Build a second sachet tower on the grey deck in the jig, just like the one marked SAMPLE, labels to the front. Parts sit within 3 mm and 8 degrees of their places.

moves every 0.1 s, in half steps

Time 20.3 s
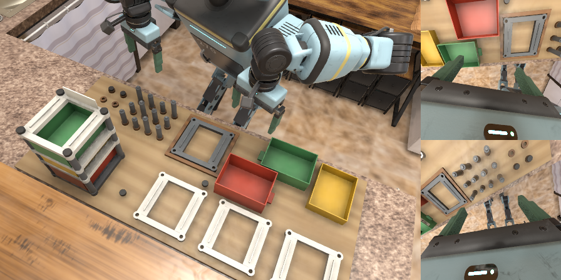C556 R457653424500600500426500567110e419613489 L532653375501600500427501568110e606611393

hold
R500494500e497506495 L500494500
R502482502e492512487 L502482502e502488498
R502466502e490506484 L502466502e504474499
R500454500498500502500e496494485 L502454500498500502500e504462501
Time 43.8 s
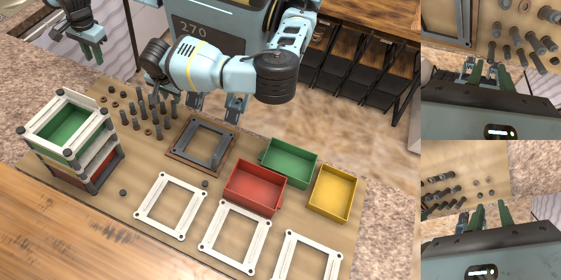C556 R414666436500600500409500542031e370623498 L476682415511597523409500542032e538613372

hold
hold
L504516501
L506534503502500500500
L504542503
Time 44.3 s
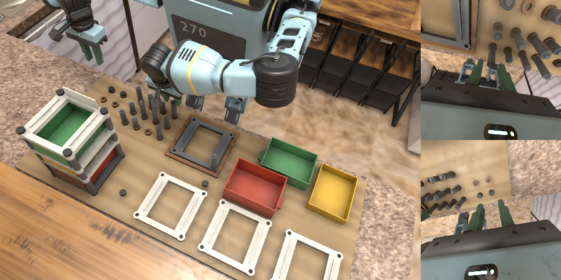C556 R414666436500600500409500542031e370623498 L476687415511596524409500542032e538615371

R500500500 L500538500
L500526500
L500518500500500500468
hold
hold
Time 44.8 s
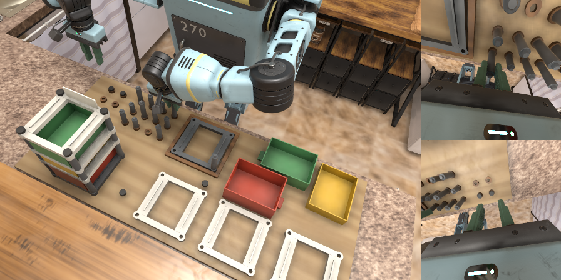C556 R414666436500600500409500542031e370623498 L476692415511596524409500542017e538619371

hold
R504502499 L500496500
R520510487500492500500 L502482498
R541518474500480500500 L509468495
R564528458500462500500e511502423 L531464487e536474492
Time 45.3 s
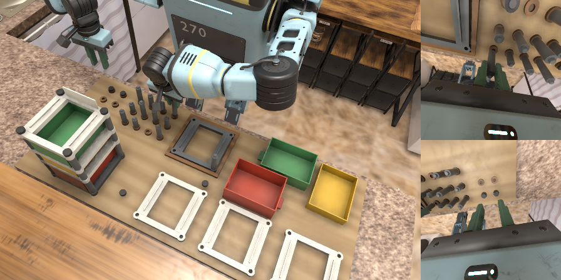C556 R420668432500600500405500532031e370623492 L478687414511596524409500542017e539617371

R579536448500448500500e520504402 L557470477e561474486
R588538444500440500500e528510391 L576478468e582482481
R588538444500440500500e536516392 L587488466e594492483
R584538445500442500500e543518398 L589494464e599496488
R579534448498448500500e547516410 L591496462e602498495
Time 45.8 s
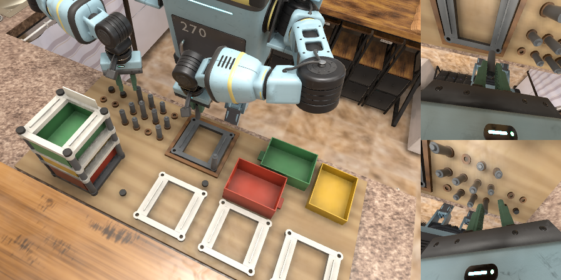C556 R443679417500600501402500478031e379626464 L499683406510596524409499542017e561612367

R563528460498462498500 L591502462e603502501
R543516473498478498500 L589504462e602504507
R520508487500490500500 L584506467e597508512
L578508470e589512515
L558510477500500498500e563510514
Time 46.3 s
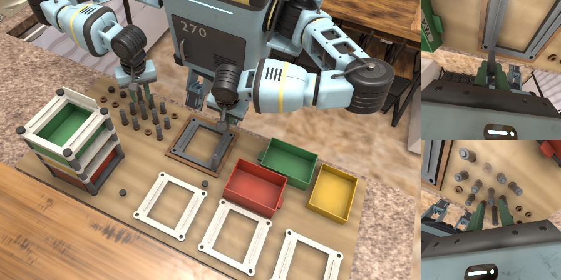C556 R451682412500600501407501464031e386628453 L522685396510596524409499542017e588614369

L537514486e535510510
L515510492
hold
hold
hold
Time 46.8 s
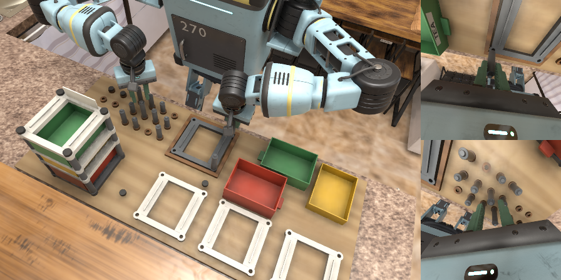C556 R451682412500600500407501464031e385628454 L525686395511596524409500542017e593616371

L498504502
L496510501
L496512501
L498510500
L500508500
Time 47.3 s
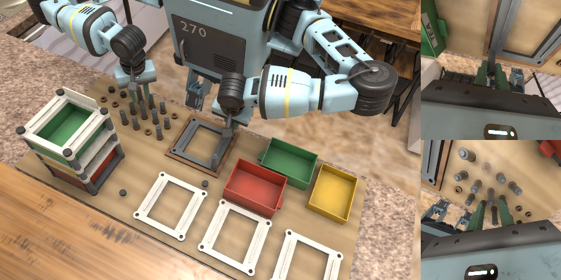C556 R451682412500600500407501464031e385628454 L524689395511596524409500542017e592617370

L500510500
L500510500
L500510500
L500506500
hold
hold
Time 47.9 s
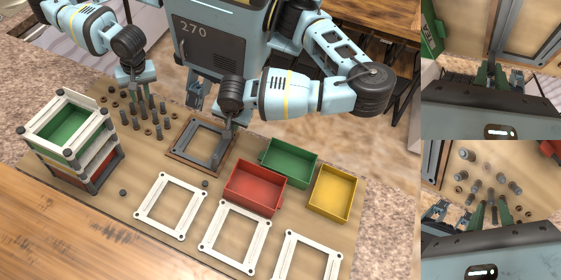C556 R451682412500600500407501464031e385628454 L524690396511596524409500542017e592618370

R500518500
R500534498
R500538500
R500534500
R500526500
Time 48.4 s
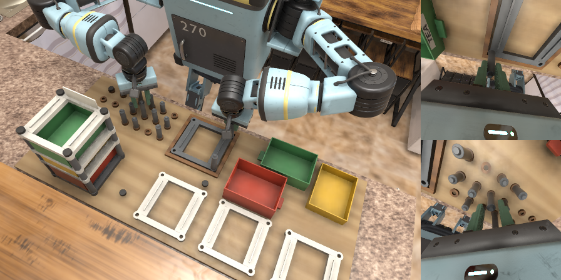C556 R451689413500600501407501464031e386632454 L524690396511596524409500542017e592618370

R500516498498500500469 L500504500500500500514
R500508498
hold
hold
R500498500 L500496500
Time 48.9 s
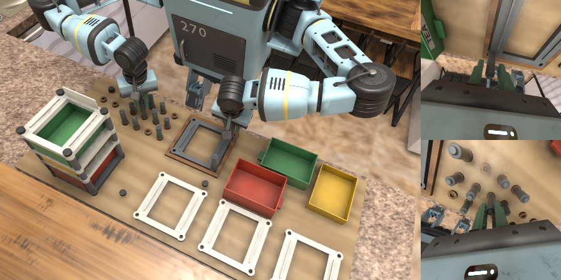C556 R451692412501600500407500464017e386634454 L524691396511596525409500542031e592618370

R500482500 L500476500
R500456498 L500454498498498500500
R505430493 L506452487496482501500
R512416486 L511462471495464503500e538480518
R527426470 L516480454491442503500e549486522
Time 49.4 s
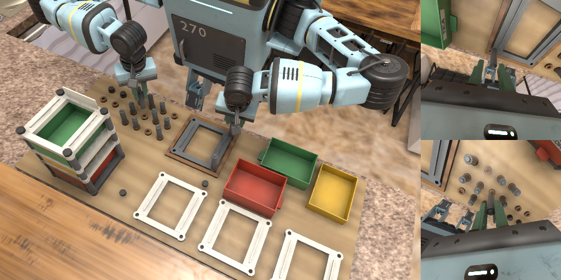C556 R453676410501600499407500464017e387627452 L526681391505597523403500524031e597614372

R540446454 L520494442488426502493
R553472438 L522502439486418500500
R561490425 L522504441486416498500
R564500421500500500500 L520506442487416496500
R561502423 L522506443487418494500e522500512
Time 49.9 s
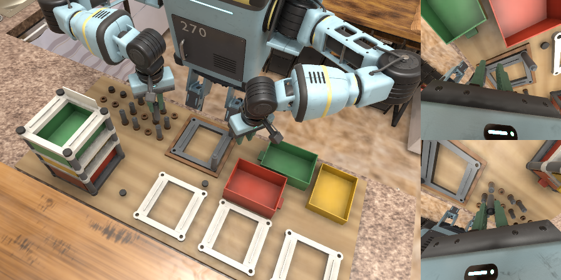C556 R468671392500600501407501464017e402622437 L531682375495599510414501450024e609615378

R559510427e573496449 L524508441487418492500e515494509
R556522432 L526512441489420492500e505500505
R541542448 L523516449491432492500e502500502
R526568468 L516522462495450493500
R511564484 L507514481497474495500
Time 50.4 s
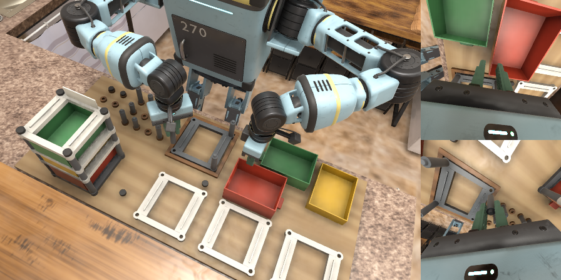C556 R480681378500600501407500464017e418626427 L537686362499600501458501409024e611615379

R503546494
R500522498 L500498500
hold
hold
hold
R498508500
